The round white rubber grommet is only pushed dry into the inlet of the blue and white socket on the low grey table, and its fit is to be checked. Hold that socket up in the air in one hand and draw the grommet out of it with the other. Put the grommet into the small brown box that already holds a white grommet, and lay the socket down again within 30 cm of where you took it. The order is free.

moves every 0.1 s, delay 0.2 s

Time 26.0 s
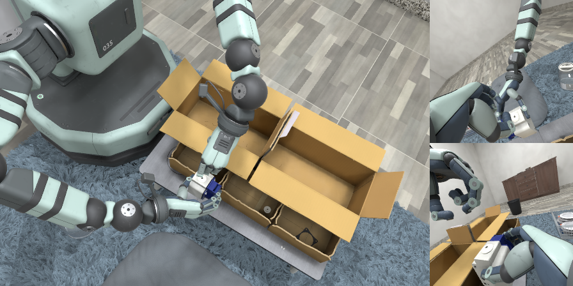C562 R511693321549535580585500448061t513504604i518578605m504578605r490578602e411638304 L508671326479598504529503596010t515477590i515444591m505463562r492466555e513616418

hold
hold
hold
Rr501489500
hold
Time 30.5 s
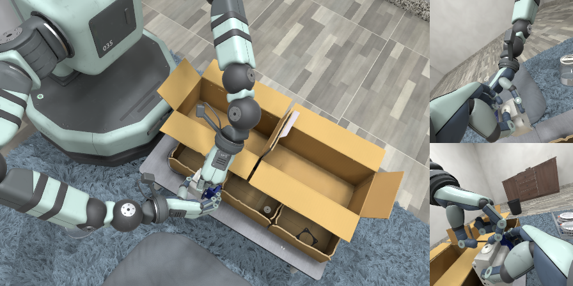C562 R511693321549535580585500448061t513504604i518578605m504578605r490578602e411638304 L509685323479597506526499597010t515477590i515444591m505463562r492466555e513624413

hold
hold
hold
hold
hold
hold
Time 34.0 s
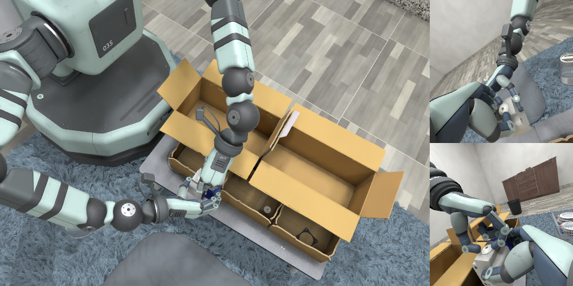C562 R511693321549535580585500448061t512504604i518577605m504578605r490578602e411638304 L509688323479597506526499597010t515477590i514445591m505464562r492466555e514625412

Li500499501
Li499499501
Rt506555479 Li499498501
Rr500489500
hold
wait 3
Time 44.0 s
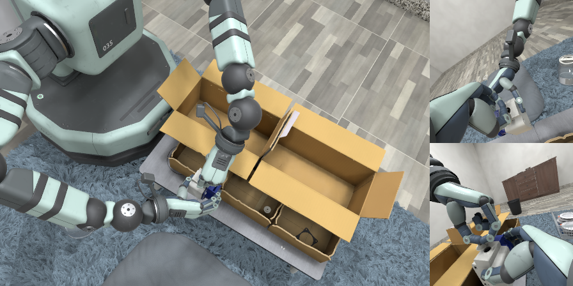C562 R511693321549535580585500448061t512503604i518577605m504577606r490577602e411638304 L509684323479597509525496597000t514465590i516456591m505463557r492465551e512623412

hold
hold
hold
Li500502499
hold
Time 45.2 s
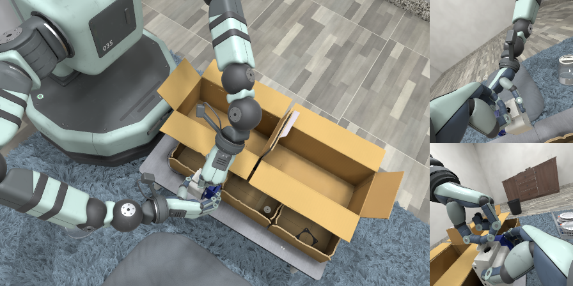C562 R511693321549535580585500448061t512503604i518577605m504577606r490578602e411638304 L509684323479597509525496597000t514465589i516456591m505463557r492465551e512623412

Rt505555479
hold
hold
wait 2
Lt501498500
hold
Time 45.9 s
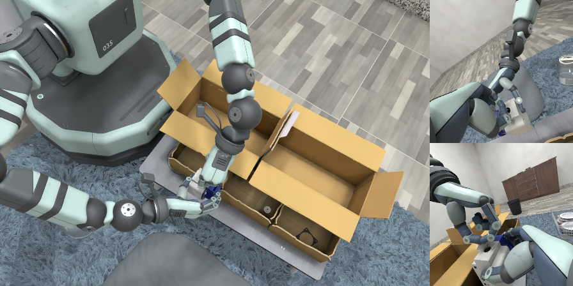C562 R511693321549535580585500448061t513503604i518577605m504577606r490577602e411638304 L509684323479597509525496597000t514465589i516456591m505463557r492465551e512623412

hold
hold
hold
Rt505555479
hold
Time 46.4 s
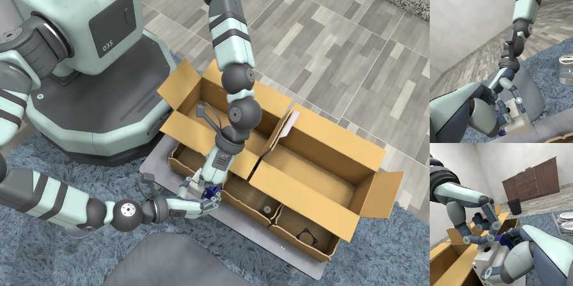C562 R511693321549535580585500448061t513503604i518577605m504577606r490577602e411638304 L509684323479597509525496597000t515465590i516456591m505463557r492465551e512623412

Lt500499499
hold
hold
hold
Rr500490500
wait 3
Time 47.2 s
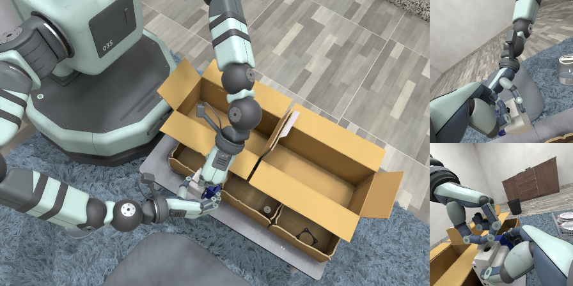C562 R511693321549535580585500448061t513503604i518577605m503577606r489577602e411638304 L509684323479597509525496597000t514465590i516456591m505463557r492465551e512623412

hold
hold
hold
hold
hold
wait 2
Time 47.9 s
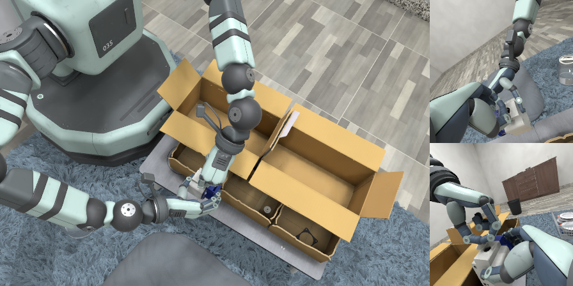C562 R511693321549535580585500448061t514503604i518577605m503577605r489577602e411638304 L509684323479597509525496597000t514465590i516456591m505463557r492465551e512623412

Rt503555479
hold
hold
hold
hold
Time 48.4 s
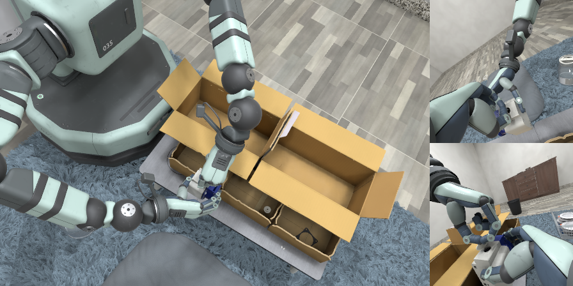C562 R511693321549535580585500448061t513503604i518577605m503577605r489577602e411638304 L509684323479597509525496597000t514465590i516456591m505463557r492465551e512623412

hold
hold
hold
Lt501498500i501503499
Rt505555479
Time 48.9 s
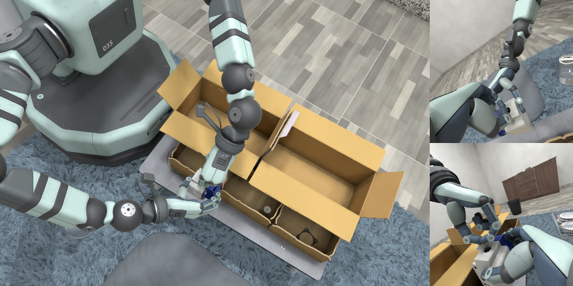C562 R511693321549535580585500448061t512503604i518577605m503577605r489577602e411638304 L509684323479597509525496597000t514465590i516456591m505463557r492465551e512623412

hold
Lt500498499i500502499
hold
hold
Rr501490500
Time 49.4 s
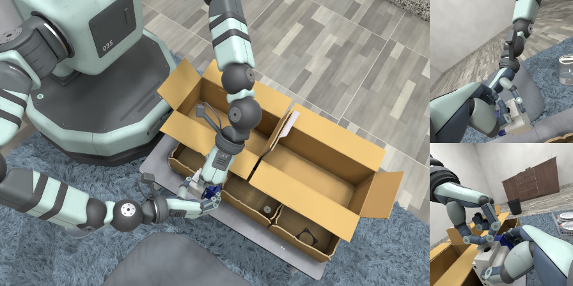C562 R511693321549535580585500448061t513503604i518577605m503577605r489577602e411638304 L509684323479597509525496597000t514465590i516456592m505463557r492465551e512623412

hold
hold
hold
Lt500499499i500501499
hold
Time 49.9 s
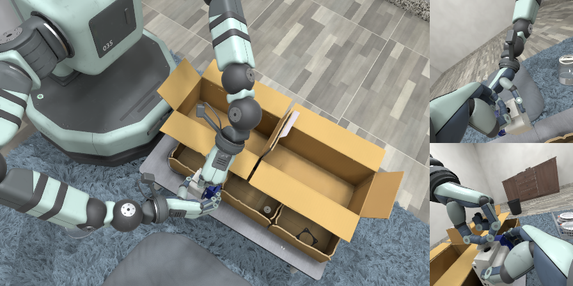C562 R511693321549535580585500448061t513503604i518577605m503577605r490577602e411638304 L509684323479597509525496597000t514465590i516456592m505463557r492465551e512623412

hold
hold
hold
hold
hold
hold
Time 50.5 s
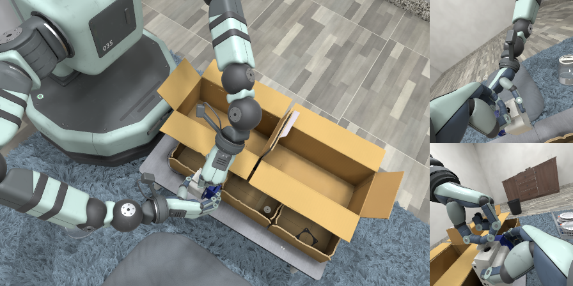C562 R511693321549535580585500448061t513503604i518577605m503577605r490577602e411638304 L509684323479597509525496597000t514465590i516456592m505463557r492465551e512623412

hold
Li501502499
hold
hold
Li500502499
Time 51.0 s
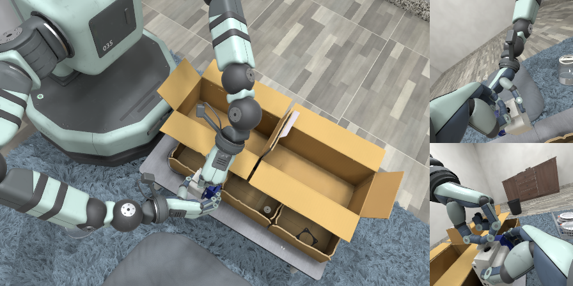C562 R511693321549535580585500448061t513503604i518577605m503577605r490577602e411638304 L509684323479597509525496597000t514465590i517456592m505463557r492465551e512623412

hold
hold
hold
hold
hold
Lt501498500
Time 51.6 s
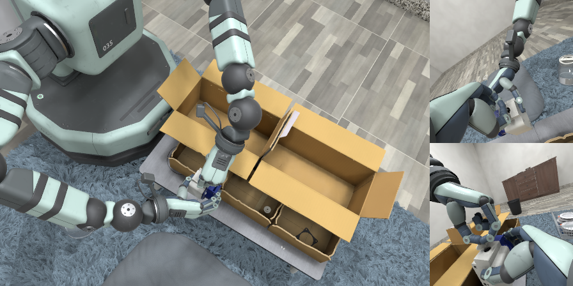C562 R511693321549535580585500448061t513503604i518577605m503577605r490577602e411638304 L509684323479597509525496597000t514466590i516456592m505463557r492465551e512623412

hold
hold
hold
Lt500498499
hold
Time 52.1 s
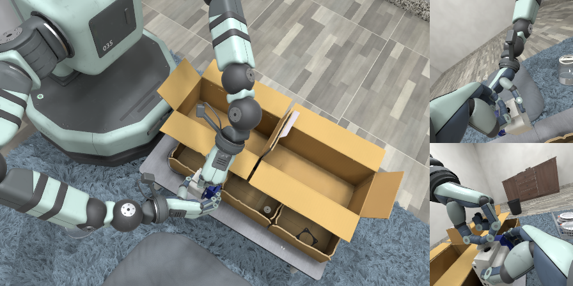C562 R511693321549535580585500448061t513503604i518577605m503577605r490577602e411638304 L509684323479597509525496597000t514465590i516456592m505463557r492465551e512623412

hold
hold
hold
hold
hold
hold
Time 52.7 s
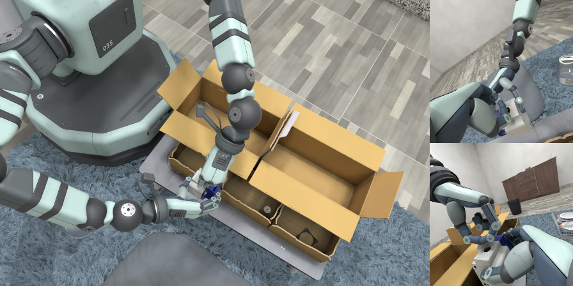C562 R511693321549535580585500448061t513503604i518577605m503577605r490577602e411638304 L509684323479597509525496597000t514465590i516456592m505463557r492465551e512623412

hold
hold
Lt500499499
hold
Rt504556479
Lt501499499
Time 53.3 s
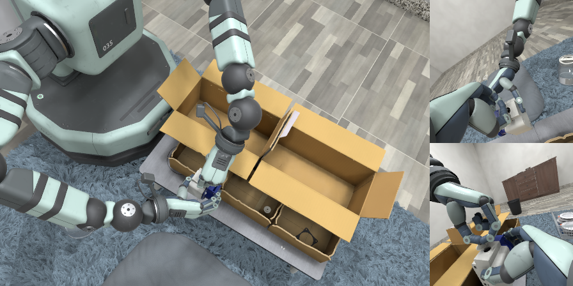C562 R511693321549535580585500448061t513503604i518577605m503577605r490577602e411638304 L509684323479597509525496597000t514465590i516456592m505463557r492465551e512623412

hold
hold
hold
Rt505556479
hold
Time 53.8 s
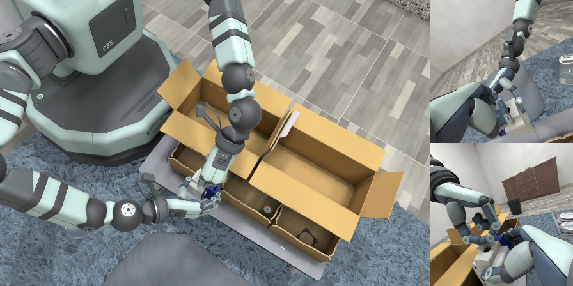C562 R511693321549535580585500448061t512503604i518577605m503577605r490577602e411638304 L509684323479597509525496597000t515466590i516456592m505463557r492465551e512623412

hold
hold
R500500501501500499500 L501500502500500499500t500501500i500498499m500500501r500500501
R500501501502500499500 L502500502499500498500t500508502i499491500m500500504r500501503
R500502501503500498500 L502500503499500498500t499513501i498486500m500500505r500501504
R500501501503500498500 L502501503499500497500t499513502i498487501
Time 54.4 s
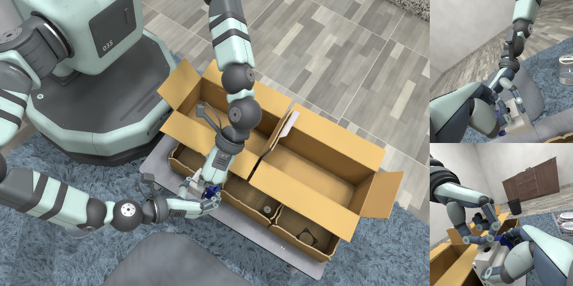C562 R511693321549533581585501448061t513503604i518577605m503577605r490577602e411639304 L509684324480598509525496597000t515468590i516454591m505464558r492466552e512623412

R500501501504500498500 L502501503499499497500t500508501i499493500m500500502r500500502
R500501501504500498500i499465494 L503501504499499497500t500503500m500500501
R501502501504500498500 L503501504499500497500
R501501502503500498500 L502501503499500497500t500500499
R500501502503500498500 L501502502
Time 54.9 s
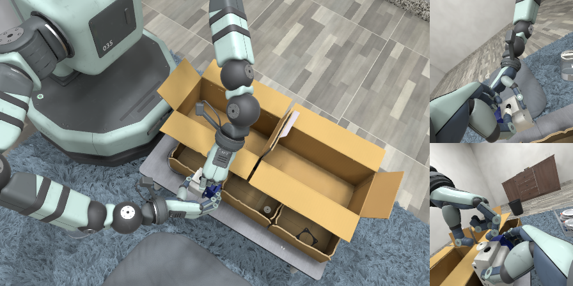C562 R511693322550526582585501448061t513503604i518577605m503577605r490577602e412642303 L511685325484598508524496597014t514480591i514442592m505464562r492466555e512620414

Rr500490500 L501502502500500499500
R500501500501500499500 L501502502500500499500
hold
hold
hold
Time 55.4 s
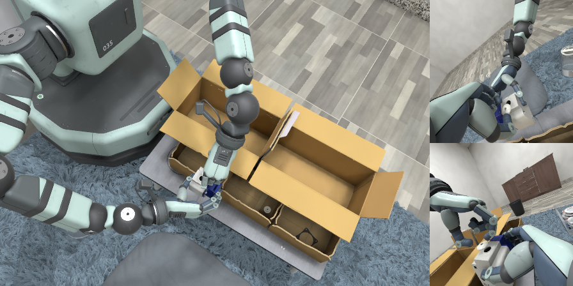C562 R511693322551522583585501448061t513503604i517577605m503577605r489577602e412644303 L512685326487599507524496597014t514479591i514442591m505464562r492466555e512619414

R500500501
hold
hold
hold
hold
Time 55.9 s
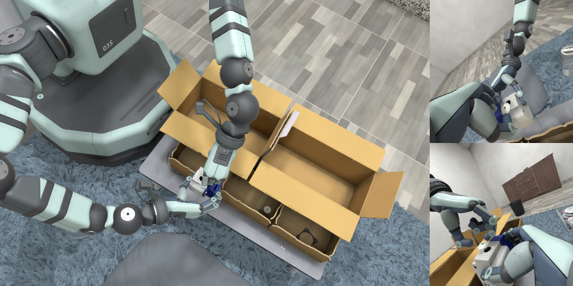C562 R512693322551522583585501448061t513503604i517577605m503577605r489577602e412644303 L512685326487599507524496597014t514479591i514442591m505464562r492466555e512619414

hold
hold
hold
hold
hold
hold
